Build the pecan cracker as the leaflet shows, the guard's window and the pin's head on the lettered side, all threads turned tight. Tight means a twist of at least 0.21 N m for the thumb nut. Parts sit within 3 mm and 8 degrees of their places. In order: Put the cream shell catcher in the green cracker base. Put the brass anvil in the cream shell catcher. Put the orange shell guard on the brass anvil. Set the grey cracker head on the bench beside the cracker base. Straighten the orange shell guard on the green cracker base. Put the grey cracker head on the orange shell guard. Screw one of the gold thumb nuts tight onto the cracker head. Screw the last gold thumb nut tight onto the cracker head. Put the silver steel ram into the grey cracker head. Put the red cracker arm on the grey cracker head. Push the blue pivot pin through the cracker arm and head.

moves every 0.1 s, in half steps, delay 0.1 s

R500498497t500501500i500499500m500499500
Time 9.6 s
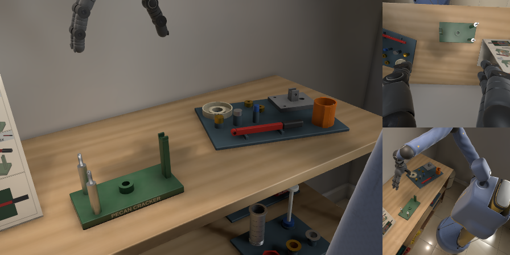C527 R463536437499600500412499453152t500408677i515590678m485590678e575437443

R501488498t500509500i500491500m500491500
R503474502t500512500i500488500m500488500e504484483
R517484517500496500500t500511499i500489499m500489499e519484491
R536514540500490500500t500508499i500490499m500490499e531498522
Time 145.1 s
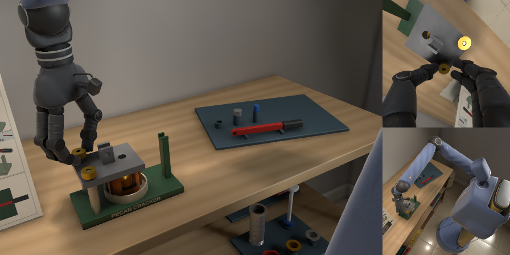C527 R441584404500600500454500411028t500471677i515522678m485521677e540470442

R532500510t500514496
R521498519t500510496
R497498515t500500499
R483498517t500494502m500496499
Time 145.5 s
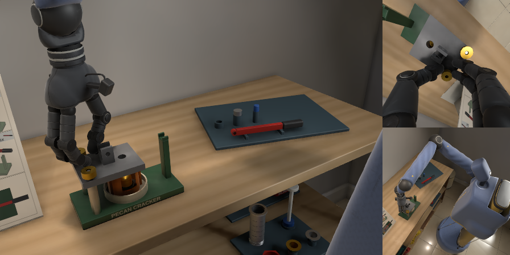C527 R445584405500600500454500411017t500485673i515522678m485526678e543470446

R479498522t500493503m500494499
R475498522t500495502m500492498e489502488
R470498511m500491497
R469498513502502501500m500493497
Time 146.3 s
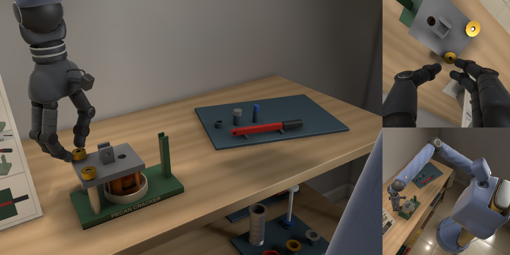C527 R435584409500600499454500411021t500478675i515523677m485520676e537472440

R521496481t500498501i500500501m500502501
R525498488t500502500i500502502
R526498487t500505499i500503501
R521498481m500501500
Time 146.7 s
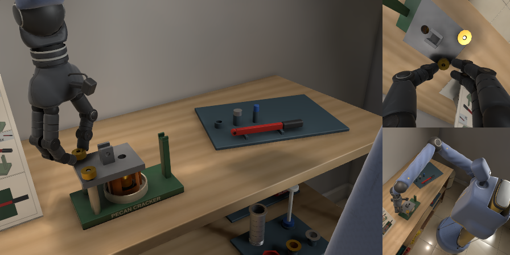C527 R438584405500600500454500411028t500471677i515522678m485522677e540471442

R516500477t500508498
R521500491t500509498
R534500511t500511497e525494527
R522498521t500508497
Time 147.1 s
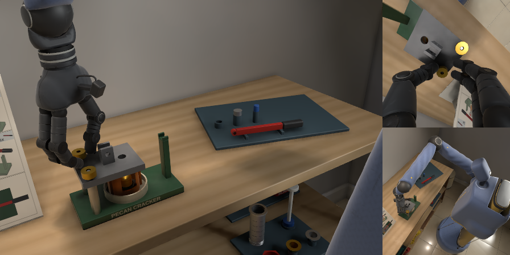C527 R443584403500600500454500411024t500476676i515523677m485522677e543470445

R498496516t500501500
R481498516t500496501i500501500
R477498523m500495499
R473500520m500493499
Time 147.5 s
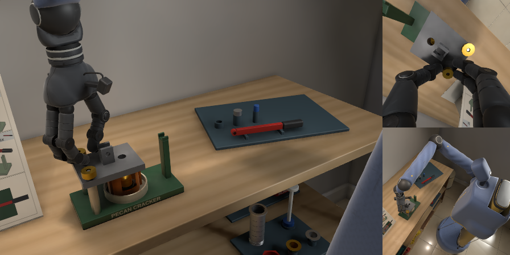C527 R442584407500600500454500411026t500477676i515523677m485528678e542470445

R470498511m500492498
R469498513i500497500m500495499
R475498519i500495500m500500499
R489498505i500493499m500502500
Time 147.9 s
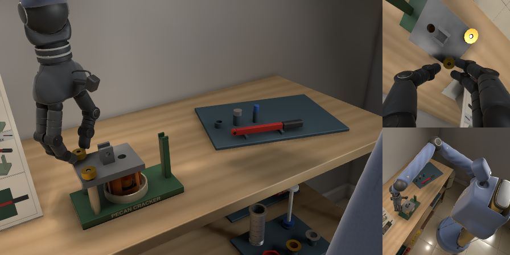C527 R435584410500600499454500411026t500476676i515529679m485521677e539472442

R505498479i500492498
R511498474i500492498
Rm500501501
R502498497i500501500
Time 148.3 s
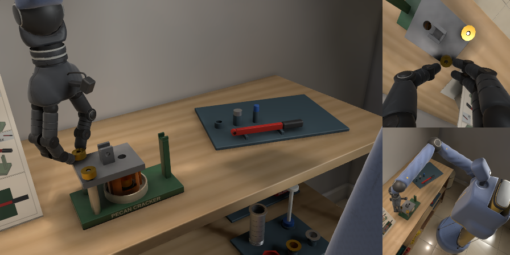C527 R436584407500600500454500411023t500476676i515521677m485522677e538472441

hold
R501498498
R499498492
R494498481t500499501i500501501
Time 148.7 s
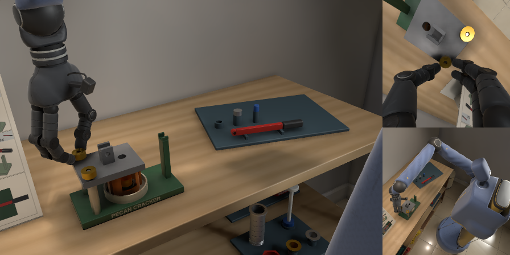C527 R436585407500600500454500411024t500476676i515523677m485523678e538472441

R500498483
R514498490i500501500
R523498492
R526498487t500505499
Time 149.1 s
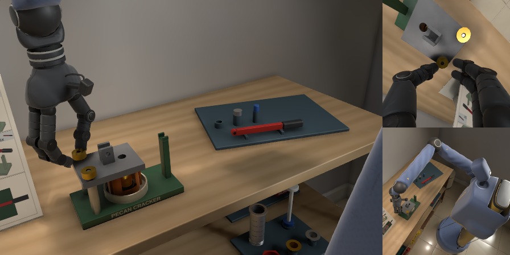C527 R437584405500600500454500411030t500471678i515524678m485523678e539471442

R523500482t500507498e509498509
R516500477t500508498e503498502
R521498491t500509497e511498512
R532500513t500510497
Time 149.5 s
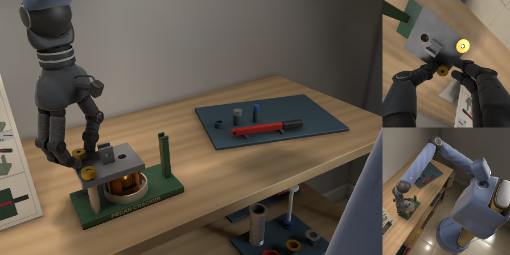C527 R441585402500600500454500411030t500471678i515524678m485523678e541470443

R521498522
R497498515t500499500m500501500
R482498515t500496501m500497499
R479498522
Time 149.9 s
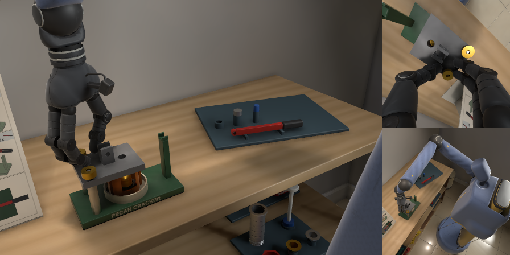C527 R443585406500600500454500411025t500478675i515524678m485528679e543470445

R476498520t500497501m500494499
R469498510m500493498
R468498511m500495499
R475500519i500495499m500499500
